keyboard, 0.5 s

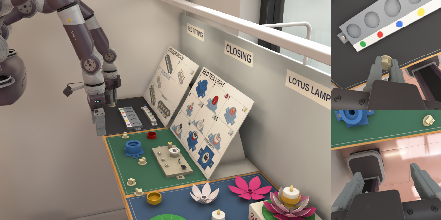R -236 540 1162, 1 100 0, 31 0 -95, 94. L -257 630 1613, -1 100 0, -38 0 -93, 17. Base. Camera 700, -1 39 92, 100 2 0

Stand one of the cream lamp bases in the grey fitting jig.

L> d32 w28 i1 q57 x17
